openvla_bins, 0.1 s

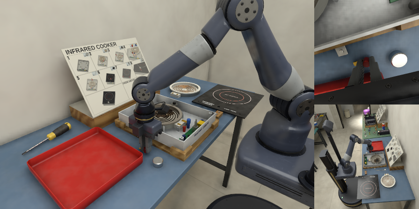R -40 154 698, 1 89 45, 78 28 -57, 15. Base. Camera 466, 0 -89 -45

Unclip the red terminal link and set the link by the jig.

128 129 129 128 128 128 1 128 128 128
